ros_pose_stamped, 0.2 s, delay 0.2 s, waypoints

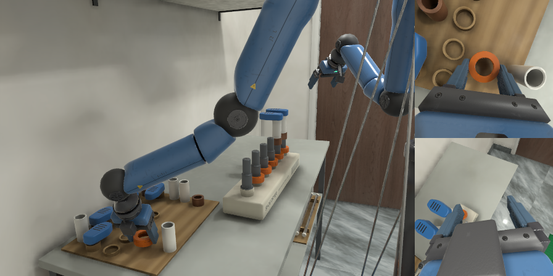R 489 -397 370, 65 -29 -71, -40 -91 0, 94. L 396 493 43, 30 -34 -89, -74 -67 0, 59. Base. Camera -384 793 542, 80 -54 -27, -57 -82 -5
right_pose: {position: {x: 0.4892, y: -0.3973, z: 0.3700}, orientation: {x: 0.904, y: -0.191, z: 0.374, w: 0.080}}
right_gripper: {position: 0.0940}
left_pose: {position: {x: 0.3960, y: 0.4932, z: 0.0435}, orientation: {x: 0.889, y: -0.394, z: 0.212, w: 0.097}}
left_gripper: {position: 0.0587}
base: {forward: 0.0000, left: 0.0000, turn_left: 0.000}

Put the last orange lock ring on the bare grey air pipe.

right_pose: {position: {x: 0.4890, y: -0.3975, z: 0.3699}, orientation: {x: 0.906, y: -0.190, z: 0.370, w: 0.076}}
left_pose: {position: {x: 0.4188, y: 0.4629, z: 0.1117}, orientation: {x: 0.891, y: -0.389, z: 0.214, w: 0.094}}
left_gripper: {position: 0.0503}
base: {forward: 0.0000, left: 0.0005, turn_left: 0.000}
